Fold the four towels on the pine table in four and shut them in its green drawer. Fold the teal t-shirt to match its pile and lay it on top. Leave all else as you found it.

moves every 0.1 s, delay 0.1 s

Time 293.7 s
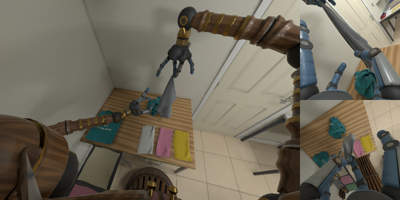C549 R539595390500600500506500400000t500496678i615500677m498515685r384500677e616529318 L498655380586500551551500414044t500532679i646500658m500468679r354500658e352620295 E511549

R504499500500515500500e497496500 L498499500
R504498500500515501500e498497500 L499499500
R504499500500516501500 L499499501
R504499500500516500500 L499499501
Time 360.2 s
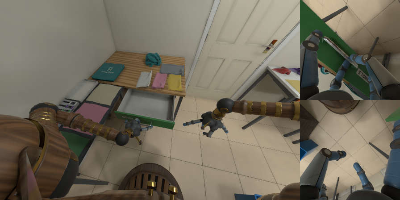C549 R598675330500600499519501598040t500470679i646500657m500530678r354500657e662550268 L473695351523569569485572432006t500513679i616500677m500488678r384500677e362607321 E511549

Lt500502500m500499500
Lt500502500m500499500
Lt500502499m500498499
Lt500505499i504500498m500495499r496500498
Lt500507500i516500491m500491500r484500491
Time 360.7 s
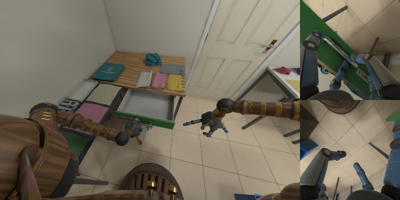C549 R598675330500600499519501598040t500470679i646500657m500530678r354500657e663550268 L473695351523569569485572432012t500517679i616500677m500486678r384500677e362607321 E511549

Lt500505500i517500491r480500488
Li517500490r483500490
Li515500489r486500490
Li512500490r489500492
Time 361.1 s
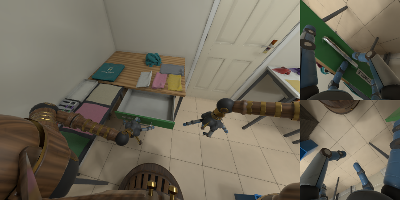C549 R598675330500600499519501598040t500470679i646500657m500530678r354500657e663550268 L473695351523569568485572432026t500523679i635500667m500477679r364500666e362607321 E511549

Lr492500493
Li505500496
Lr498500498
Li501500499
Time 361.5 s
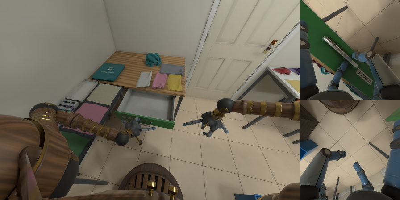C549 R598675330500600499519501598040t500470679i646500657m500530678r354500657e663550268 L473695351523569568485572432026t500523679i646500658m500477679r355500658e362607321 E511549

hold
hold
R500498499 L499497498
R500496499 L498495495
R499494499 L498493493
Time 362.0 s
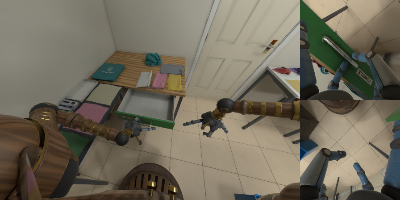C549 R598675330500600499519501598040t500470679i646500657m500530678r354500657e663550268 L473694350523569568485572432026t500523679i646500657m500477679r354500658e361607320 E511549

R499492500 L498490492
R500487501 L498484493496500501500
R500482502 L499478496491499502500e501476514
R501477503 L501471501488499504500
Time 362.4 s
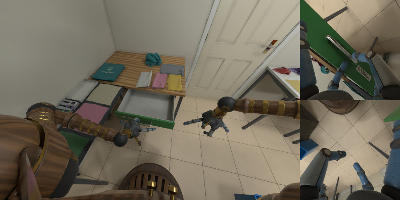C549 R598670330500600500519500598040t500470679i646500657m500530678r354500657e662546267 L472689348522572565484569429026t500523679i646500657m500477679r354500658e360602322 E511549

R502473505 L502467504485499505500
R501473506e496481499 L504465509485498505500e510456527
R501474508e495482501 L507464516486498505500e514453528
R501476509e496486501 L510464522487499505500e517453526
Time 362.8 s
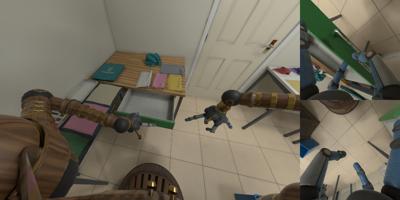C549 R599659333500600500519500598040t500470679i646500657m500530678r354500657e661538266 L473675350515586549482552416026t500523679i646500657m500477679r354500658e364583333 E511549

R502477509e497488501 L511464526488498504500e518455524
R502478509e496490501 L512465528488498504500e519456519
R502478510e496491502 L512465529488499504500e521460518
R501480510e497491502 L516467529489499504500
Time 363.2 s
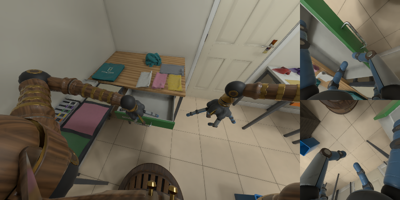C549 R600649337500600500519500598040t500470679i646500657m500530678r354500657e660532265 L477660361508594533481534408026t500523679i646500657m500477679r354500658e372564342 E511549

R501483509 L520471530490499503500
R501486508e499501503 L524475530491499502500
R501487508e502506501 L526478529492500501500
R501488506e502509502 L527479529492500501500
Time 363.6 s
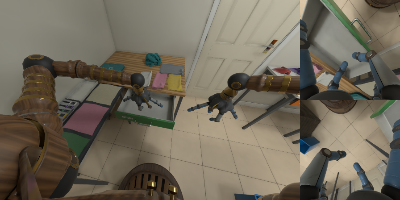C549 R600642341500600499519501598040t500470679i646500657m500530678r354500657e659531265 L487648373504598518481519404026t500523679i646500657m500477679r354500658e385557349 E511549

R501488507e502510503 L527480529492500502500
R501489507 L528480529492500502500
R501489507 L527481528493500501500
R500491506 L521485523494500501500
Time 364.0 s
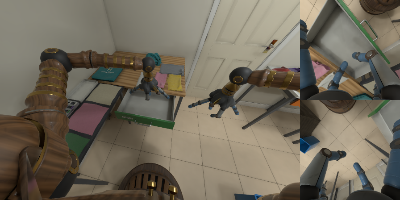C549 R601637345500600499519501598040t500470679i646500657m500530678r354500657e659533265 L499640386501600505480505402026t500523679i646500657m500477679r354500658e400555356 E511549

R499493504 L515488516496500501500
R499495501 L508493508
L502497502e504497501
hold
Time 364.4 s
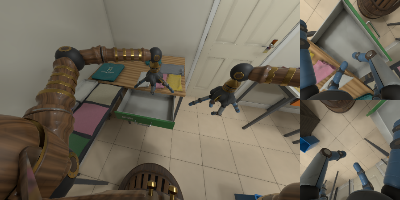C549 R601635346500600499519501598040t500470679i646500657m500530678r354500657e659532265 L505636391500600499480499402026t500523679i646500657m500477679r354500658e406554358 E511549

hold
hold
hold
B502500500
B507501500
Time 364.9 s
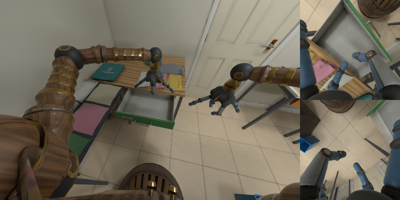C549 R601635346500600500519501598040t500470679i646500657m500530678r354500657e659532266 L505636392500600500480500402026t500523679i646500657m500477679r354500658e406554359 E511549

B514503500
B522504500
B529505499
B535506499
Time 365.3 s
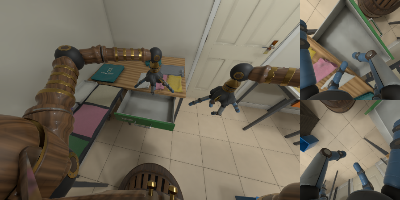C549 R601635347500600500519500598040t500470679i646500657m500530678r354500657e659533269 L505636392500600500480500402026t500523679i646500657m500477679r354500658e407554361 E511549

B539507500
B542507500
B543508499
B543508499
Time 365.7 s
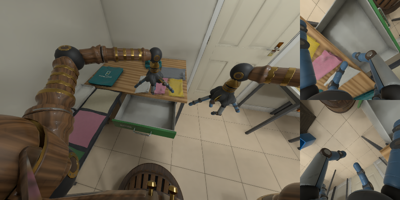C549 R601635346500600500519501598040t500470679i646500657m500530678r354500657e659532268 L505636392500600500480500402026t500523679i646500657m500477679r354500658e406554361 E511549

R499499499 B541507500
B538506500
B533506499
B527505499
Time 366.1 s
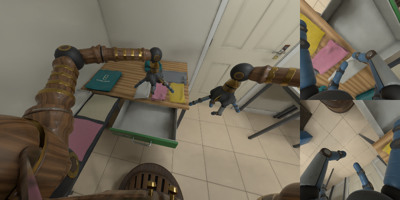C549 R601635346500600499519501598040t500470679i646500657m500530678r354500657e659532266 L505636391500600500480500402026t500523679i646500657m500477679r354500658e406554360 E511549

B520504500
B513502500
hold
hold
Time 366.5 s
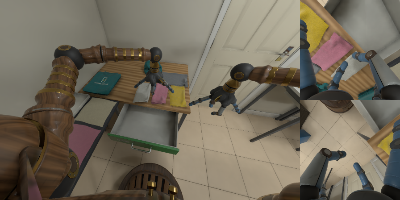C549 R601635346500600499519501598040t500470679i646500657m500530678r354500657e659532264 L505636391500600500480500402026t500523679i646500657m500477679r354500658e406554357 E511549

hold
hold
hold
L503505507t500503500m500498500
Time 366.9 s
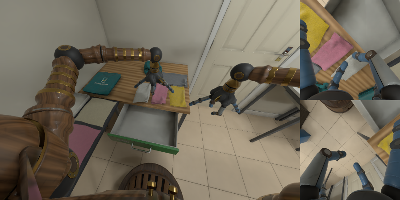C549 R601635346500600500519500598040t500470679i646500657m500530678r354500657e659532266 L505636392500600500480500402026t500523679i646500657m500477679r354500658e406554359 E511549

R499499499 L508510514500501500500t500508500m500492500
L514516522t500514500m500487500
L517521528500502500500t500512500m500487500e529515508
L519523531
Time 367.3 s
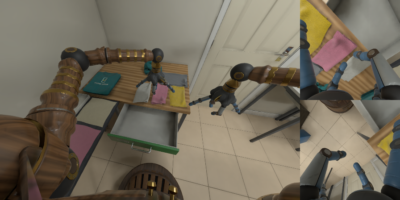C549 R601635346500600500519501598040t500470679i646500657m500530678r354500657e659532265 L510641399499600499479499402045t500533679i646500657m500469678r354500658e416559361 E511549

L519523530501502499500
L517522527
L514521524502501499500
L511519519e525514503
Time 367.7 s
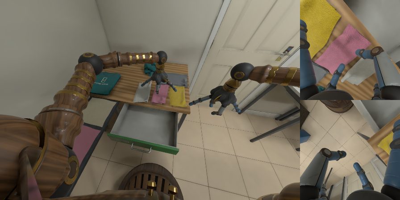C549 R601635346500600500519501598040t500470679i646500657m500530678r354500657e659532265 L518651412500600499477499403056t500538679i646500657m500462679r354500658e428567363 E511549

L508518515e522510502
L506517513
L506516510
L504514507
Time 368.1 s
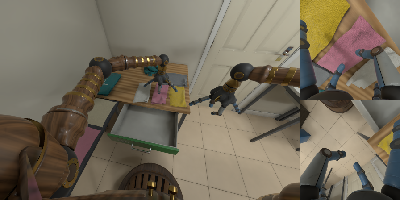C549 R601635346500600499519501598040t500470679i646500657m500530678r354500657e659532265 L522660419500600499476499403056t500538679i646500657m500462679r354500658e435572364 E511549

L503509506
hold
L499501500
L499499499
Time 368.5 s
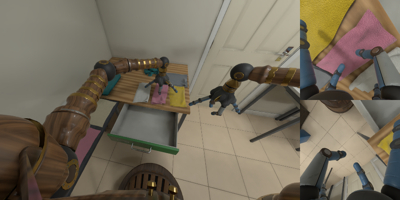C549 R601635346500600499519501598040t500470679i646500657m500530678r354500657e659532265 L523664421500600500476500403056t500538679i646500657m500462679r354500658e437574363 E511549

L499499499500500500500
hold
hold
L499501499
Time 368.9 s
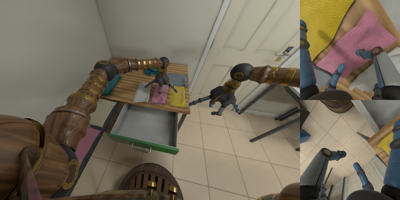C549 R601635346500600500519501598040t500470679i646500657m500530678r354500657e659532265 L523664422500600500476500403056t500538679i646500657m500462679r354500658e438574363 E511549

L499503499
L498506499
L497508499
L497508499
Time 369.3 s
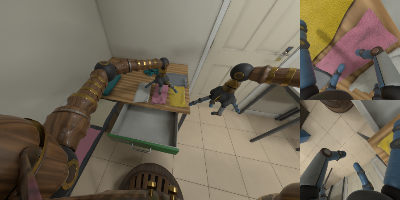C549 R601635346500600500519501598040t500470679i646500657m500530678r354500657e659532265 L523666421500600500476500403056t500538679i646500657m500462679r354500658e438575363 E511549

L497507499
L498506499
L498505499
hold
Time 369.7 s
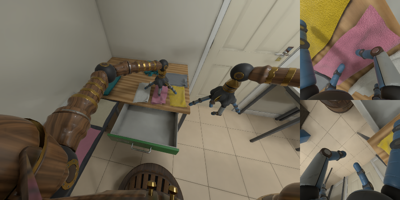C549 R601635346500600500519501598040t500470679i646500657m500530678r354500657e659532265 L522669422500600500476500403056t500538679i646500657m501462678r354500658e438577363 E511549

hold
Lt500494501m499504501
hold
Lt500494501
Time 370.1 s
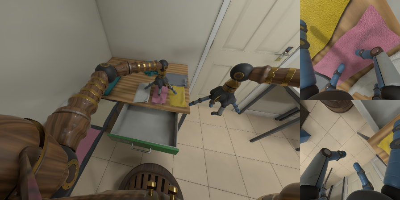C549 R601635346500600500519501598040t500470679i646500657m500530678r354500657e659532266 L522669422500600500476500403050t500534680i646500657m500464679r354500658e438577363 E511549

Lt500494499m500504500
Lm500504500
Lm500504500
Lm500504500
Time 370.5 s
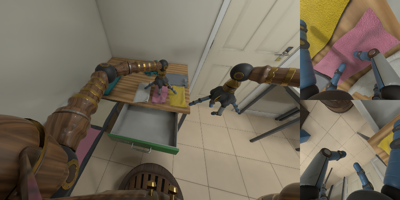C549 R601635346500600500519501598040t500470679i646500657m500530678r354500657e659532265 L522669422500600500476500403041t500528679i646500657m500468679r354500658e438577363 E511549

Lm500505500
hold
hold
hold
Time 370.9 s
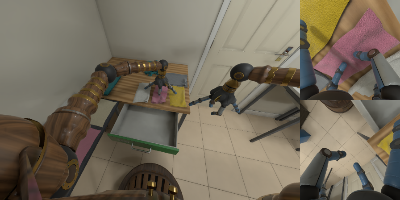C549 R601635346500600500519501598040t500470679i646500657m500530678r354500657e659532265 L522669422500600500476500403036t500528679i646500657m500473679r354500658e437577363 E511549

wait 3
Lt500495501m500504500
hold
Lt500494500m500504500
Lt500495499m500504500
Lm500504500
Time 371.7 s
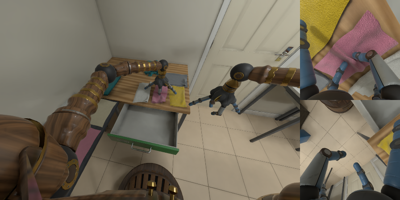C549 R601635346500600500519500598040t500470679i646500657m500530678r354500657e659532266 L522669422500600500476500403027t500522679i646500657m500476679r354500658e438577363 E511549

Lt500498500
L499502498
hold
hold
Lt500494500m500504500
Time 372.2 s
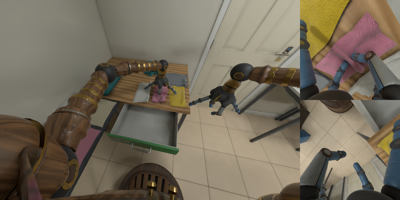C549 R601635346500600500519501598040t500470679i646500657m500530678r354500657e659532265 L522669422500600500476500403021t500520679i646500657m500480679r354500658e437577363 E511549

hold
Lt500494500m500504500
Lt500496500m500504500
Lm500504500
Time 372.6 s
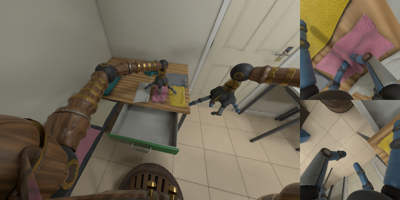C549 R601635346500600500519500598040t500470679i646500657m500530678r354500657e659532265 L522669422500600500476500403013t500514680i646500657m500482679r354500658e437577363 E511549

hold
Lm500504500
Lm500504499
Lm500504499
Lm500504499
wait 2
Lt500487493m500509495
hold
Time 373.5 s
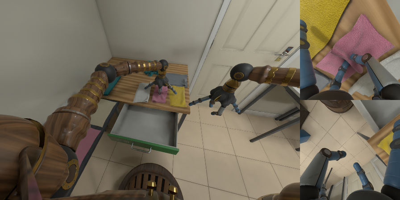C549 R601635346500600500519501598040t500470679i646500657m500530678r354500657e659532266 L522669422500600500476500403009t500513680i646500657m500485680r354500658e437577363 E511549

hold
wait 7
L499499498
L499494498e505496501
L498487499e503492501
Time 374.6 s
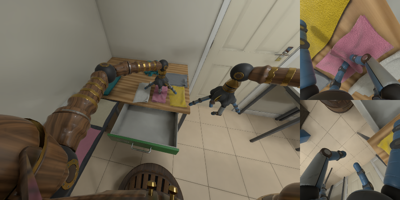C549 R601635346500600499519501598040t500470679i646500657m500530678r354500657e659532265 L522668421500600500476500403007t500511679i646500657m500484680r354500658e437576363 E511549

L498481499e501491501
L499478499
L499478498
L499476499
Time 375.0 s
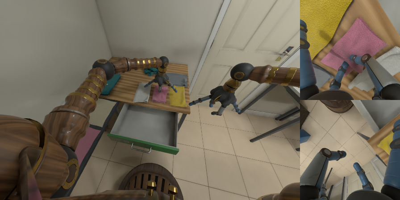C549 R601635346500600500519500598040t500470679i646500657m500530678r354500657e659532265 L522660421500600500476500403007t500511679i646500657m500484680r354500658e436571364 E511549

L499474499
L499472498e501486500
L499470498e502483500
L499469498
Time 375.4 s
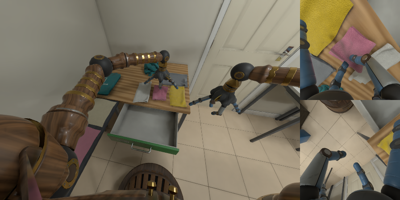C549 R601634346500600499519501598040t500470679i646500657m500530678r354500657e659532265 L522649421500600500476500403007t500511679i646500657m500484680r354500658e434563364 E511549

L499469498
L498470498
L498470498
L498475498e503487499
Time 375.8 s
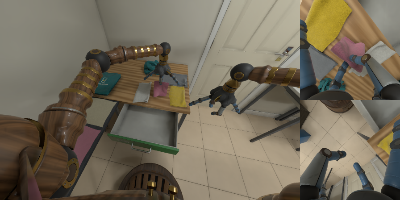C549 R601635346500600499519501598040t500470679i646500657m500530678r354500657e659532265 L522636420500600500476500403007t500511679i646500657m500484680r354500658e433558363 E511549

L499483498
L499490499
hold
hold
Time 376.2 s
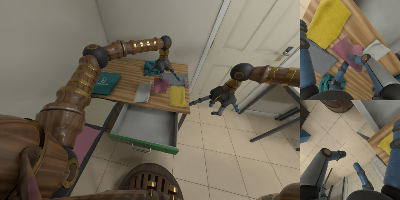C549 R601635346500600500519501598040t500470679i646500657m500530678r354500657e659532265 L522630420500600500476500403007t500511679i646500657m500484680r354500658e433555363 E511549

L499500499
hold
hold
hold
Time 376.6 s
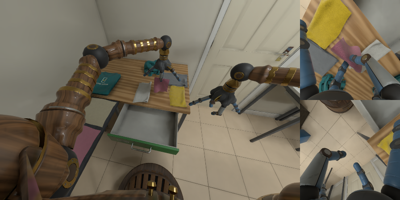C549 R601635346500600499519501598040t500470679i646500657m500530678r354500657e659532265 L522630420500600500476500403007t500511679i646500657m500484680r354500658e434555363 E511549

hold
hold
hold
hold
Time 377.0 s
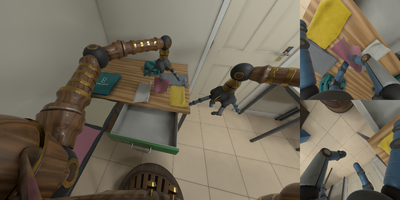C549 R601635346500600500519501598040t500470679i646500657m500530678r354500657e659532265 L522630420500600500476500403007t500511679i646500657m500484680r354500658e434555363 E511549

hold
hold
hold
hold
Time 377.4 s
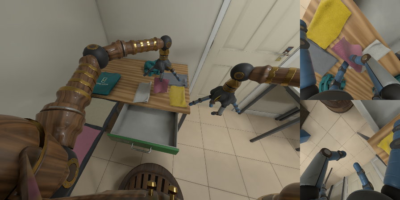C549 R601635346500600500519501598040t500470679i646500657m500530678r354500657e659532265 L522630420500600500476500403007t500511679i646500657m500484680r354500658e434555363 E511549

hold
hold
hold
hold
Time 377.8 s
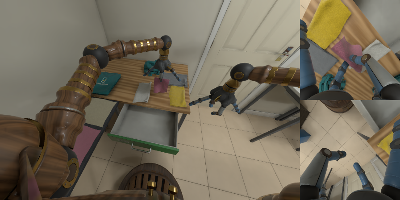C549 R601635346500600500519501598040t500470679i646500657m500530678r354500657e659532265 L522630420500600500476500403007t500511679i646500657m500484680r354500658e434555363 E511549

hold
hold
hold
hold
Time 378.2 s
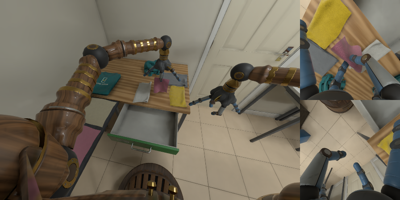C549 R601635346500600500519501598040t500470679i646500657m500530678r354500657e659532265 L522630420500600500476500403007t500511679i646500657m500484680r354500658e434555363 E511549

hold
hold
hold
hold
